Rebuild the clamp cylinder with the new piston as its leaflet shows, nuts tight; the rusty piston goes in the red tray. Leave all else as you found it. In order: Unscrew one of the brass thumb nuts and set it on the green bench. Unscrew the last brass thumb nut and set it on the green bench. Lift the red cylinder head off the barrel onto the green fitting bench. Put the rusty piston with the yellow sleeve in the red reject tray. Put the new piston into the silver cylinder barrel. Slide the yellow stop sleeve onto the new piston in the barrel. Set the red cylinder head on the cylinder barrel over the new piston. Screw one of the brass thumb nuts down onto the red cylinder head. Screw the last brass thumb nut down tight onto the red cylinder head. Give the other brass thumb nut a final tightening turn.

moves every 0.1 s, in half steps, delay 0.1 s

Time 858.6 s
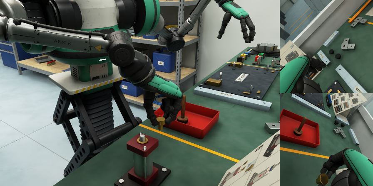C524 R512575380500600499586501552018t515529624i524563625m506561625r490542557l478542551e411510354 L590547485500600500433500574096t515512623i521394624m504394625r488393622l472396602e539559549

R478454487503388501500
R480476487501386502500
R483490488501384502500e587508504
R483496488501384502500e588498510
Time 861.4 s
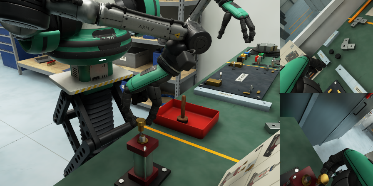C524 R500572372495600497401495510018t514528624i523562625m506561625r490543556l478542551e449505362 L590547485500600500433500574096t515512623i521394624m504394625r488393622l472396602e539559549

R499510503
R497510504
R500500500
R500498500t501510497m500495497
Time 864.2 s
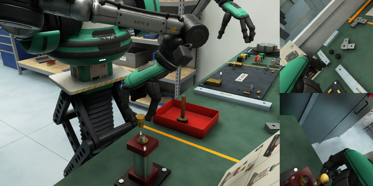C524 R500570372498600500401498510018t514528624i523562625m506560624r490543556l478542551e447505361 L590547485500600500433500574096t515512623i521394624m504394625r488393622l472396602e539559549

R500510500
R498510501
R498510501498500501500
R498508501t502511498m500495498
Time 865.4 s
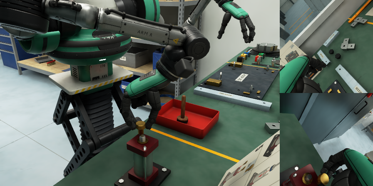C524 R500575372496600500401496510018t515528624i524562625m506560624r490543556l478542551e449506361 L590547485500600500433500574096t515512623i521394624m504394625r488393622l472396602e539559549

hold
hold
hold
R497500499500506500500
R497500499500514500500
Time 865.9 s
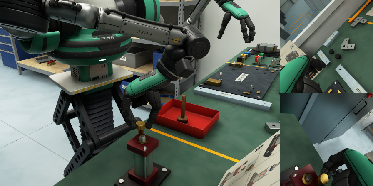C524 R500575372496600500401496510018t515528624i524562625m506560624r490543556l478542551e449506361 L590547485500600500433500574096t515512623i521394624m504394625r488393622l472396602e539559549

R499500498500528500500
R500502500500546500500
R499502498502580499500
R499502498502608499500e453512479
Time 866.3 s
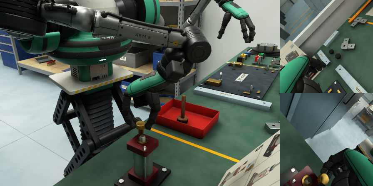C524 R500575372496600501406496534018t515528624i524562625m506560624r490543556l478542551e448508361 L590547485500600500433500574096t515512623i521394624m504394625r488393622l472396602e539559549

R499500498502624499500
R499500498502628499500e415502473
R499500498502628499500
R498500496502628499500e386496481
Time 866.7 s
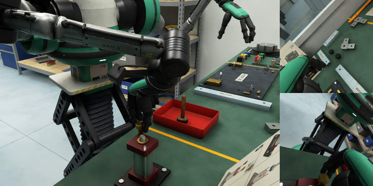C524 R500575372499600503464497593018t514528624i524562625m506560624r490543556l478542551e436510356 L590547485500600500433500574096t515512623i521394624m504394625r488393622l472396602e539560549

R498500496502628499500
R498500496502628499500e376492502
R496500497502626499500
R497500499501622497500e395484519
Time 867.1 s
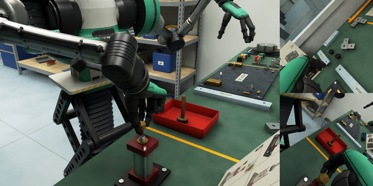C524 R500575372501600503549497587018t514529624i524563625m506561625r490543556l478542551e413509354 L590547485500600500433500574096t515512623i521394624m504394625r488393622l472396602e539559549

R497500499501604497500
R498500501501584497500e447470520
R500500500499570498500
R500500500500566500500e482470513
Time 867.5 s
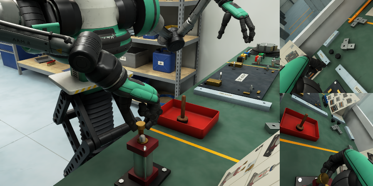C524 R500575371503600501593496537018t515529624i524563625m506561625r490543556l478542551e397505358 L590547485500600500433500574096t515512623i521394624m504394625r488393622l472396602e539559549

R499500503500566500500e486490507
R499500503500566500500e484516499
R498500501500568500500e495534494
R498502501500574500500e505538488
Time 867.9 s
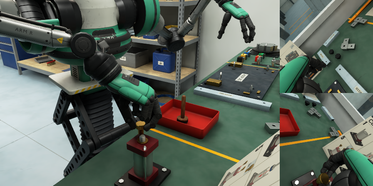C524 R500575371503600500600497492018t514529624i524563625m506561625r490543556l478542551e394503359 L590547485500600500433500574096t515512623i521394624m504394625r488393622l472396602e539559549

R498502501500590500500e531538482
R498500501500606500500
R500500500500618500500
R501500502498624501500
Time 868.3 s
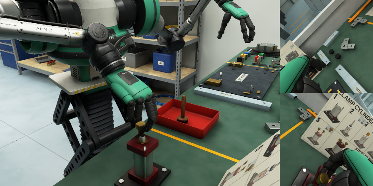C524 R500575371503600498575496434018t515529624i524563625m506561625r490543556l478542551e399509356 L590547485500600500433500574096t515512623i521394624m504394625r488393622l472396602e539560549

R501498502499628503500e654480499
R501498502499628503500t501510497i499494499m500496499e647484512
R501498502500628504500e634472527
R500498504502628504500e618444544
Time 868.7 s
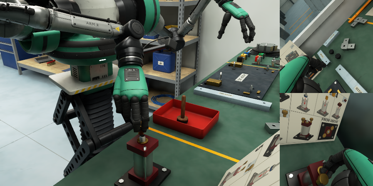C524 R500575371501600496497496400018t514528624i524562625m506560625r490543556l478542551e426506355 L590547485500600500433500574096t515512623i521394624m504394625r488393622l472396602e539559549

R499498503502628504500e603422558
R499496503499622503500e580440554
R501496502499580503500
R501496502501534502500
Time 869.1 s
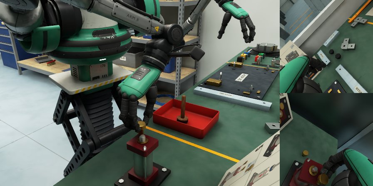C524 R500575372497600496423496436018t514528624i524562625m506561625r490543556l478542551e447494364 L590547485500600500433500574096t515512623i521394624m504394625r488393622l472396602e539559549

hold
hold
hold
R499498503500496500500t502506499i499498499m500498499
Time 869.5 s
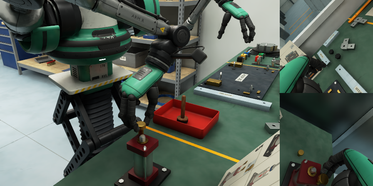C524 R500575372497600497419496441018t514528624i524562625m506561625r490543556l478542551e449494365 L590547485500600500433500574096t515512623i521394624m504394625r488393622l472396602e539559549

R498498501500490500500t500499500i500499500m500499500
R498496501502478499500i500501500m500501500
R500496500502462499500t499498500i500501500m500502500e485482501
R500498500500432500500t500498500i500502500m500503500
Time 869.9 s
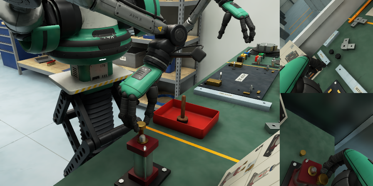C524 R499574372497600498426496433021t514527624i524564626m506562625r490543556l478542551e448494365 L590547485500600500433500574096t515512623i521394624m504394625r488393622l472396602e539559549

R499500498500402500500t500497500i500502500m500503500
R499500498500386500500t501497500i500506500m500507500r500498503l500499501e427476483
R499498498499382498500t501499500i500505500r500497504l500498505
R499498498499382498500r500498506l500499504e394490479
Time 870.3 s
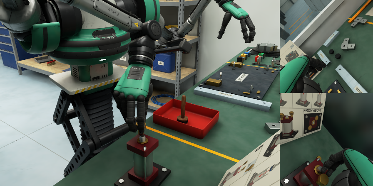C524 R500575371499600497484497401029t514524624i524568626m506568625r490542558l478541552e439489363 L590547485500600500433500574096t515512623i521394624m504394625r488393622l472396602e539559549

R500498500502380499500m500501500l500499502e370528469
R500500500502380499500l500500502e353570466
R497502499500382500500r500500502e352588476
R497500495499390498500r500500502
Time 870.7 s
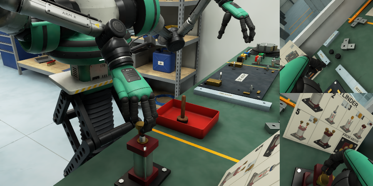C524 R500574372501600498562498422031t514524624i524570626m506570625r490540563l478540556e415494358 L590547485500600500433500574096t515512623i521394624m504394625r488393622l472396602e539559549

R498500496501396497500r500500502l501500502
R501500497502406499500r500500502
R502498499502416499500
R503498496502424499500r500500501l500500501
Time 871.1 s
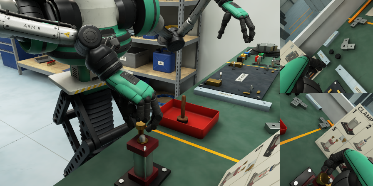C524 R500575372501600499598499481031t514524624i524570626m506570625r490540565l479540558e396504358 L589547485500600500433500574096t515512623i521394624m504394625r488393622l472396602e539559549

R503500496502426499500l500499501e497528495
R503500496502424499500e505546488
R499500498502420499500e519556484
R499500498502412499500
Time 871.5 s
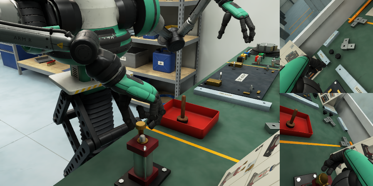C524 R500574371501600500594499533031t514524624i524570626m506570625r490540566l479539559e395509358 L590547485500600500433500574096t515512623i521394624m504394625r488393622l472396602e539559549

R500500500500400500500
R503498501500390500500
R504500503500384500500
R502500504500382500500
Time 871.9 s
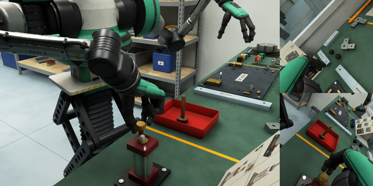C524 R500574371501600501551499586031t515524624i524570626m506570625r490540566l479539559e405515354 L590547485500600500433500574096t515512623i521394624m504394625r488393622l472396602e540560549

R499502503498380501500e616502500
R499502503496380502500e612490509
R499500503496380502500e606484516
R498500501496380502500
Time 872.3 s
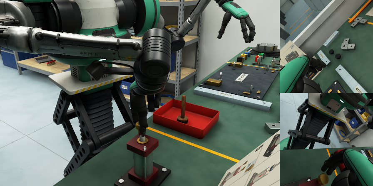C524 R500574372501600501471499596031t515524624i524570626m506570625r490540566l479539559e426516353 L590547485500600500433500574096t515512623i521394624m504394625r488393622l472396602e539559549

R499500498496380502500e580488522
R499502498496380502500e569466526
R499502498496380500500e553454525
R499498498496402500500e538448521
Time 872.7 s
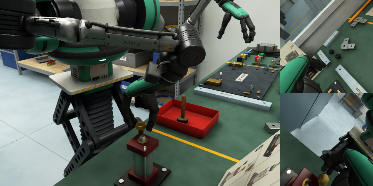C524 R500575372501600502410500543031t515524624i524570626m506570625r490540566l479539559e442513357 L590547485500600500433500574096t515512623i521394624m504394625r488393622l472396602e539560549

R497498499496446502500
R499498498496482502500
hold
hold
